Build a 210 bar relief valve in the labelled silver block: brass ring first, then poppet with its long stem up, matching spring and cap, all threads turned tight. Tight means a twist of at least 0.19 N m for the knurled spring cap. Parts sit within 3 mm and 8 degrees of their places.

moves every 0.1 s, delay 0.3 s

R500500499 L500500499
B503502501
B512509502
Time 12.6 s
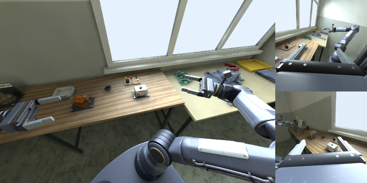C546 R567579345411507545545502589110e588553250 L421575300592507539540488409110e398545211

B524517503
B534525505
B542531507
R497499501 B546535507
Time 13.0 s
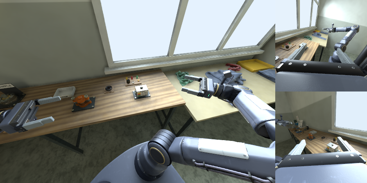C546 R567579345411507545545502589110e588553250 L421574300592507539540488409110e399545211

B549536507
L500499500 B548535507
B542531507
B534526506
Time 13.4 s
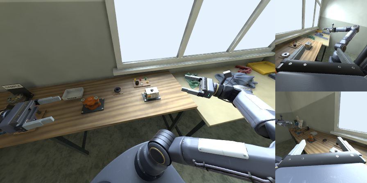C546 R567579345411507545545502589110e588553250 L421575300592507539540488409110e398545211

B524518504
B513509502
R503500499
hold
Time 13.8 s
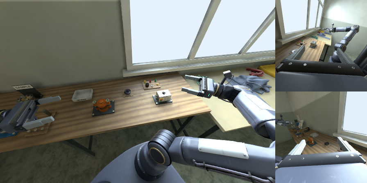C546 R567578345411507545545502589110e591553249 L422575300592507539539487409110e401545210

hold
hold
hold
hold
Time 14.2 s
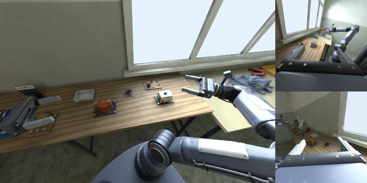C546 R567579345411507545545502589110e588553250 L421574300592507539539488409110e398545211

hold
R499502506500501500460
R498505514499503499460
R497511525497505498460
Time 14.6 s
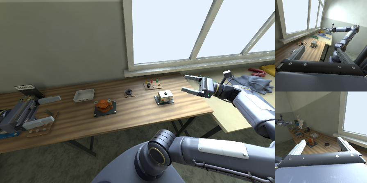C546 R567579345411507545545502589110e588553250 L421575301592507539540488409110e398545211

R496518535496508497460
R495524542495511497460
R495527545494513496466
R496529545492515495500
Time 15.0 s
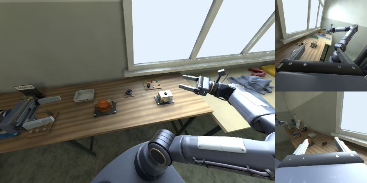C546 R566583355415511551552504586076e589552256 L421574301592507539540488409110e399545211

R497530543492516495500
R498530540492516495500
R499529537492516494500
R499529535492517494500
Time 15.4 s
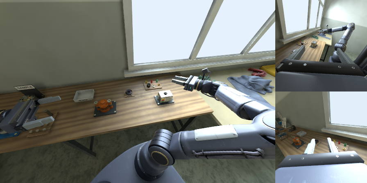C546 R564596374427522565568509573042e589549267 L421575300592507539540488409110e399545211

R498530535492517494500
R499529533493516495500
R499530533492516495500
R500530533492516495500
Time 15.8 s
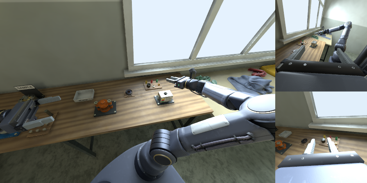C546 R563608390446535577583510554042e588548278 L421575300592507539540488409110e399545211

R500530533492516494500
R499532534492517494500
R499533534493516495500
R499535535493515495500
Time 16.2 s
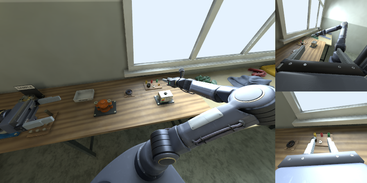C546 R562622405467547582594508533042e590552291 L421575300592507539540488409110e399545210

R499536536493514495500
R498533534494513496500
R498530529495510497500
R498522521497507498500
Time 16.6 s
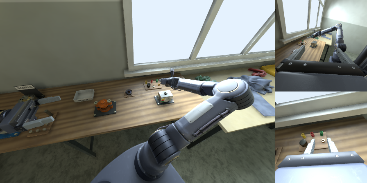C546 R562636420489557581599503511042e591562309 L421575300592507539540488409110e399545210

R498513513498504499500
R499505506499502499500
hold
hold
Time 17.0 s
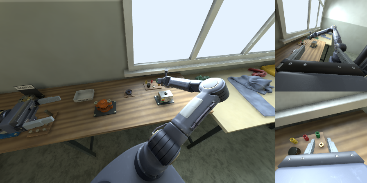C546 R561646430500562579600501500042e589572322 L421575300592507539540488409110e399545210

hold
hold
R500499498
R500498498
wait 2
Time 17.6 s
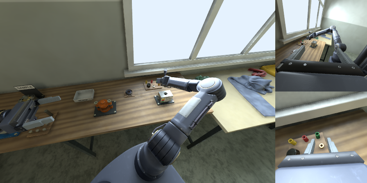C546 R561647431500562578600500499042e589572322 L421575300592507539540488409110e399545210

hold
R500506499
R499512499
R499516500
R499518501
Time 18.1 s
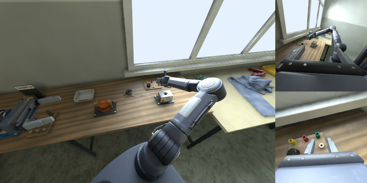C546 R561647431500562578600500500042e589573323 L421575300592507539540488409110e399545210

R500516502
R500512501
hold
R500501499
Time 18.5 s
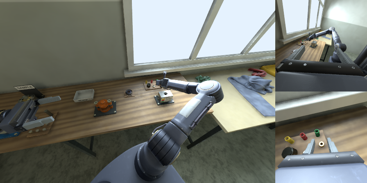C546 R561654431500562578600500499042e592580325 L421575300592507539540488409110e399545210

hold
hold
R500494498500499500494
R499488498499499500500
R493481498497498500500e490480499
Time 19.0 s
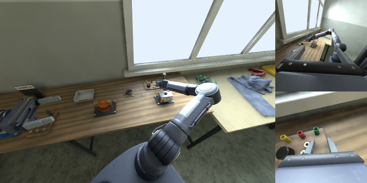C546 R561657432501562578600500499042e593582325 L421575300592507539540488409110e399545210

R485477498496496500500e491483498
R477481497495495500500e494492501
R473489496495496500500
R477493497497497500500
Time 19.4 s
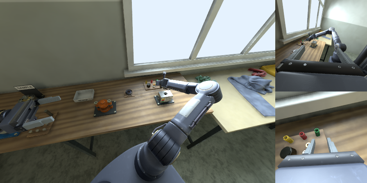C546 R559652431499564577600500502036e590576324 L421575300592507539540488409110e399545210

R485496497498498500500
R493497498
R498498499
hold
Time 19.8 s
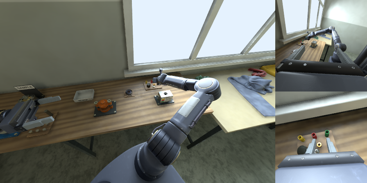C546 R549647430494569573600500507036e588574326 L421575300592507539540488409110e399545210

hold
R500506500
R500512500
R500516501
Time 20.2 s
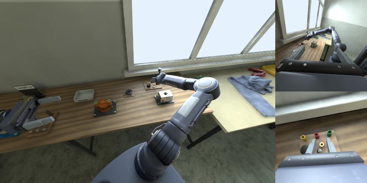C546 R548647430494569572600500508036e587574326 L421575300592507539540488409110e399545210

R500517501
R500516501
R499512500
R499506499
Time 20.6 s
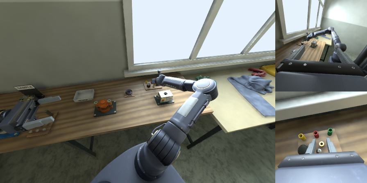C546 R548654431494569572600500508036e588579328 L421575300592507539540488409110e399545210

R500501499
hold
hold
hold
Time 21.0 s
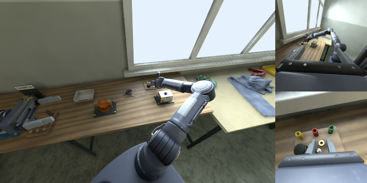C546 R548657431494569572600500508036e589582330 L421575300592507539540488409110e399545210

R500498499
hold
hold
hold
R500499499500500500464
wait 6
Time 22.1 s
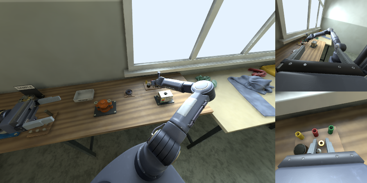C546 R548657431494569572600500508021e589582330 L421575300592507539540488409110e399545210

hold
R500492499e497493499
R500484498e496487497
R500473497e496481493
R502462495e496476488
R503455490e496471482
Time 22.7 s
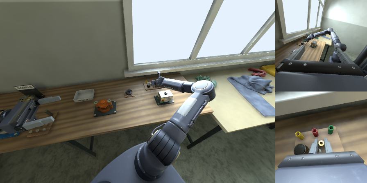C546 R548655431494569572600500508021e588579329 L421575300592507539540488409110e399545210

R505453485
R508455477
R511460470
R514468463
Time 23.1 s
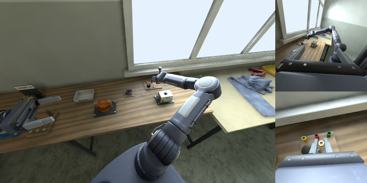C546 R549639429494569572600500508021e587567321 L421575300592507539539488409110e399545210

R516477457e494467454
R517488454
R517498452
R518509452
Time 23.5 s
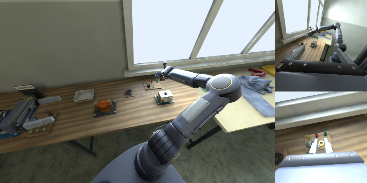C546 R553625417494569572600500508021e587557308 L421575300592507539539488409110e399545210

R517517455
R515523462500499500500
R511527471
R507524481
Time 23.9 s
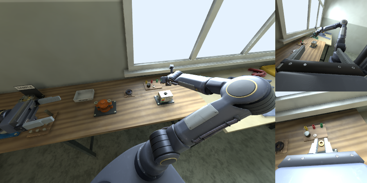C546 R560623398494569572600500508021e583545290 L421575300592507539539488409110e399545211

R502516490
R501507495
hold
hold
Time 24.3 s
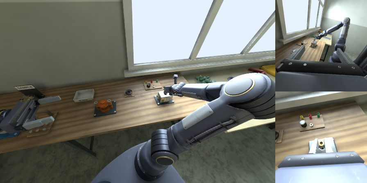C546 R565634385494569572600500509021e570538289 L421575301592507539540488409110e399545211

hold
R500505499
R500509500
R499510500
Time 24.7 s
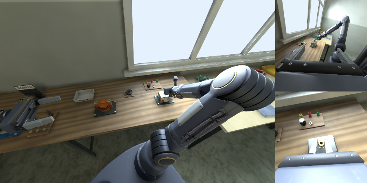C546 R565636385494569572600500509021e569537289 L421575300592507539540488409110e399545210

R501510499
R501510498
R501508498
R500504499
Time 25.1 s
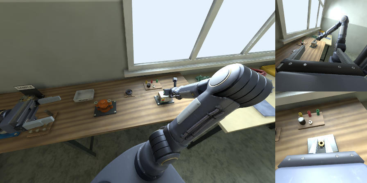C546 R565639385494569572600500509021e569538294 L421575300592507539540488409110e399545210

hold
hold
hold
R501501499499501500510
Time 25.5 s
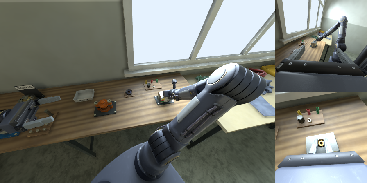C546 R565642385494569572600500509021e569539296 L421575300592507539540488409110e399545211

R501501499499501500504
R500499499500500500500
R500496499
R500495499
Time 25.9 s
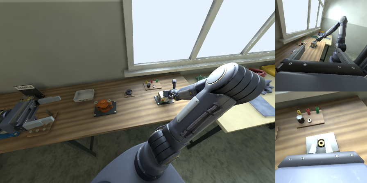C546 R565642385494569572600500508021e569539296 L421575301592507539540488409110e399545211

hold
hold
hold
hold
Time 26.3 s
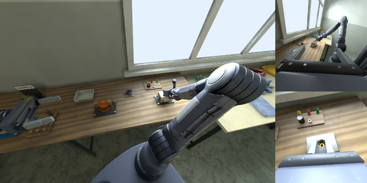C546 R565641385494569572600500508025e569538295 L421575300592507539539488409110e399545211

hold
R499494501500499501497
R497490506
R492491518501497500500
R484493531502494500500
R479499539502492500500
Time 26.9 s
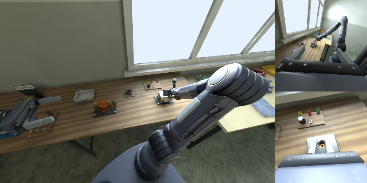C546 R564639386493569572600500509022e570538294 L421575300592507539540488409110e399545211

R477504543503491501500
R477508544503490501500
R477511543503490501500
R480513539503491500500
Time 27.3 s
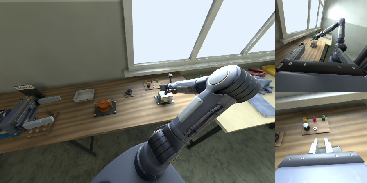C546 R556639402485567573598500520022e576545303 L421575300592507539540488409110e399545210

R483513533503493500500
R488510522502496500500
R493508513501498500500
R497503505
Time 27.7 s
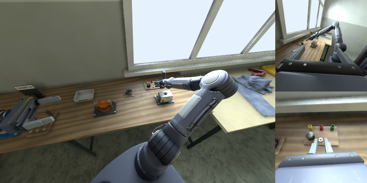C546 R547644419475564572595500533022e583560317 L421575300592507539540488409110e399545210

hold
hold
hold
R500504500
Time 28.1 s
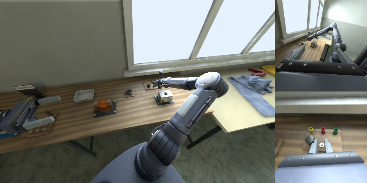C546 R545647423474564572594500534022e583563321 L421575300592507539540488409110e399545210

R500510501
R500514501
R500515501
R500513501
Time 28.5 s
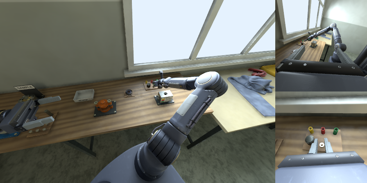C546 R545649423474564572594500534022e582563322 L421575300592507539540488409110e399545210

R500510501
R500505500
hold
hold
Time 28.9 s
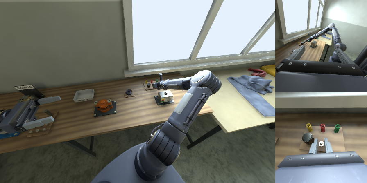C546 R545655424474564572594500534022e579565326 L421575300592507539540488409110e399545210

hold
hold
R500499499500500500478
hold
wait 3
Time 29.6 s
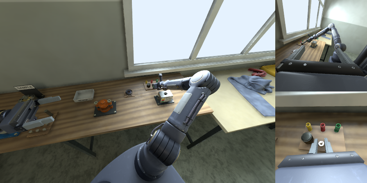C546 R545655424474564572594500534022e579565327 L421575300592507539540488409110e399545210

hold
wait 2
R500493499
R501486497
R505478489500501500500
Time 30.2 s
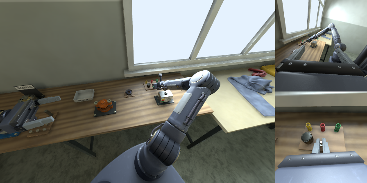C546 R545655424474564572594500534009e579565327 L421575300592507539540488409110e399545210

R509471481500502500500
R513469472500504500500
R517470465500505500500
R518473461500505500500
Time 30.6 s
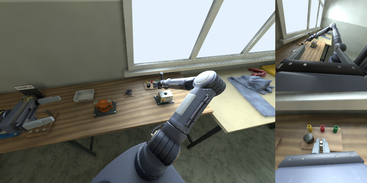C546 R547647420475564573594500533009e582561319 L421575300592507539539488409110e399545210

R520476460500505500500
R519480461500504501500
R518484464500504501500
R518489466501504500500
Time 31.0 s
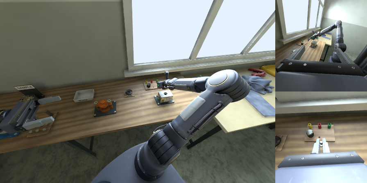C546 R555636405481564574597499526009e582549302 L421575300592507539539488409110e399545210

R518494465500503500500
R514500470500502500500
R510504482
R505506491
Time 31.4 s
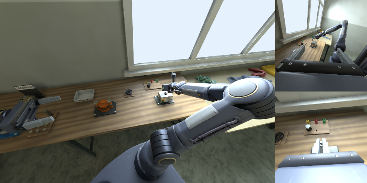C546 R562631389485564575598500520009e585546284 L421575301592507539539488409110e399545210

hold
hold
R500499499500501500500
hold
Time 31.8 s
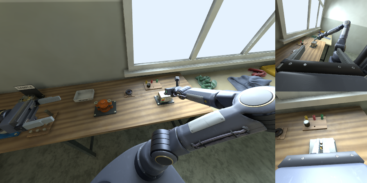C546 R565633385485564575598500519009e586546280 L421575300592507539539488409110e399545210

hold
hold
hold
R500504499
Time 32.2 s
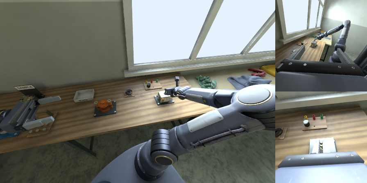C546 R565633385486564575598500519009e584545281 L421575300592507539540488409110e399545210

R500508499
R500510499
R501510499
R501509499
R500508499
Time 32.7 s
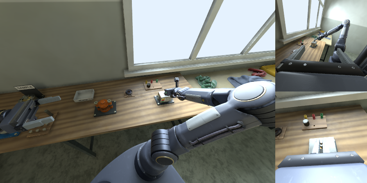C546 R565636385486564575598500519009e582544285 L421575300592507539540488409110e399545210

R500508499
R500507499
hold
hold
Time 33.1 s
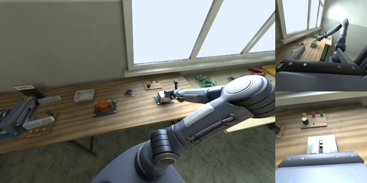C546 R565640385486564575598500519009e580544289 L421575300592507539540488409110e399545210

hold
R501499499500500500513
hold
hold
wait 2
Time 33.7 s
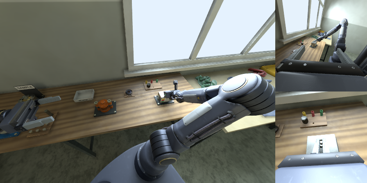C546 R565641385486564575598500519009e580544290 L421575300592507539540488409110e399545210

hold
R499495503501500500519
R499491509
R497490523501499501500
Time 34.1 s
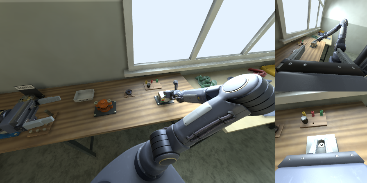C546 R565641385486564575598500519022e580544290 L421575300592507539540488409110e399545210

R495493536502499501500
R494497546503500501500
R493500551504500500500
R493503553504500500500
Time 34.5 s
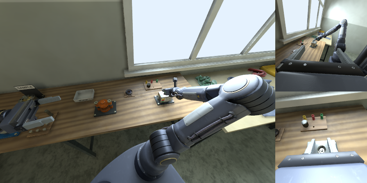C546 R564638392485563576598500519041e582545291 L421575301592507539540488409110e399545211

R493505552505500501500
R494507551505500501500
R494509551504500500500
R494510548503500500500
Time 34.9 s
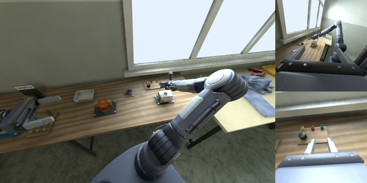C546 R561639414484559579598500520041e581551308 L421575300592507539540488409110e399545210

R495510540503500501500
R497509528
R499506517502500500500
R500503507
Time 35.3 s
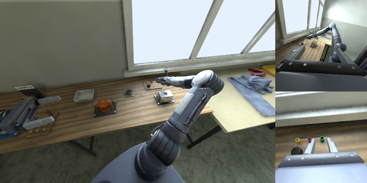C546 R557644437483554582598500520041e580566327 L421575300592507539540488409110e399545210

hold
hold
hold
R501503500
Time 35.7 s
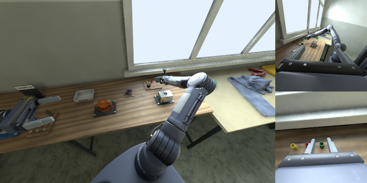C546 R557647442483553583598500521041e580570330 L421575300592507539540488409110e399545210

R501509501
R500514502
R499514502
R499513501
R499509501
